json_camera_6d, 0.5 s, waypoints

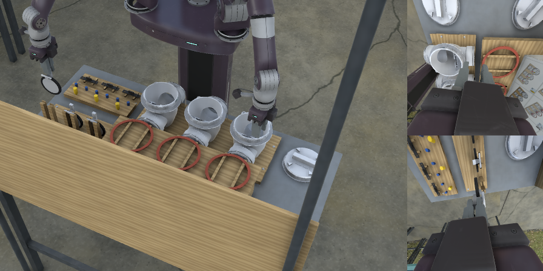R -559 -240 1880, -3 65 76, -40 69 -61, 9. L 181 -19 1711, -3 66 75, -55 62 -56, 30. Base. Camera 1559, 3 -65 -76
{"right": {"position": [-0.559, -0.240, 1.880], "rotation": [0.915, 0.324, -0.242, -0.403, 0.686, -0.606], "gripper": 0.009}, "left": {"position": [0.181, -0.019, 1.711], "rotation": [0.832, 0.433, -0.347, -0.554, 0.618, -0.558], "gripper": 0.030}, "base": [0.000, 0.000, 0.000]}

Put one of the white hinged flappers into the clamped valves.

{"right": {"position": [-0.368, -0.256, 1.869], "rotation": [0.915, 0.320, -0.245, -0.403, 0.689, -0.602], "gripper": 0.000}, "left": {"position": [0.182, -0.018, 1.711], "rotation": [0.832, 0.433, -0.347, -0.554, 0.618, -0.558], "gripper": 0.030}, "base": [0.000, 0.000, 0.000]}
